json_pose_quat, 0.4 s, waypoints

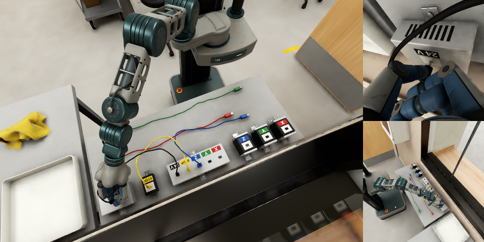R 641 -582 76, 60 -41 -69, 70 69 19, 7, tips 0 -3 155, -17 0 122, 0 23 160, 23 0 94. Base. Camera 691 -316 717, -38 7 -92, 27 96 -4
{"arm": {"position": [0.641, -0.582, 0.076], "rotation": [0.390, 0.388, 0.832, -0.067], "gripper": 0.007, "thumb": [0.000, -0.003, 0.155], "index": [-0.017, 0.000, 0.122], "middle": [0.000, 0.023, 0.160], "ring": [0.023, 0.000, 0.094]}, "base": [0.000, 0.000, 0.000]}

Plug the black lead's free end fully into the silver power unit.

{"arm": {"position": [0.642, -0.583, 0.071], "rotation": [0.390, 0.388, 0.833, -0.067], "gripper": 0.000, "thumb": [0.000, 0.012, 0.145], "index": [-0.025, 0.000, 0.108], "middle": [0.000, 0.000, 0.148], "ring": [0.023, 0.000, 0.098]}}
